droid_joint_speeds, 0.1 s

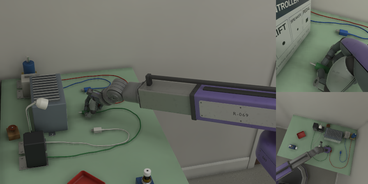R joints 46 78 169 -19 -37 71, 593 -569 3, 48 -1 -88, -9 -99 -4, 0, tips 18 36 105, 19 59 104, 7 33 71, -8 29 64, -17 31 57. Torso joints 663. Base. Camera 831 655 961, -29 -78 -56, -95 32 5

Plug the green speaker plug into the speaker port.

[0.00, 0.00, 0.000, 0.00, 0.00, 0.00, 1.00, 0.000, -0.020, 0.010, -0.001, 0.026, 0.006, 0.000, 0.000, 0.000, 0.000, 0.000, 0.000, 0.000, 0.000, 0.000, 0.000, 0.000, 0.000, 0.00]
